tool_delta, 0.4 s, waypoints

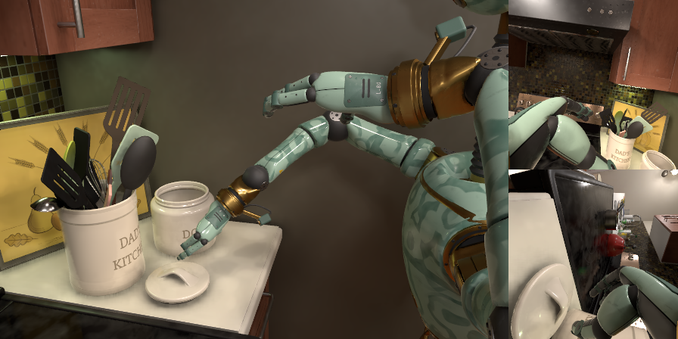R -139 454 731, -65 73 23, -36 -3 -93, 27, tips 13 12 104, 13 67 105, 6 36 62. L 65 111 485, -31 50 81, 95 23 21, 81, tips 13 10 103, 18 -89 104, 3 -89 105. Camera 548, 0 36 93, 100 1 0

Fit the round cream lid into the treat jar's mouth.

R520508556500500500501t500500500i500500500m500500500 L500499500500500500500
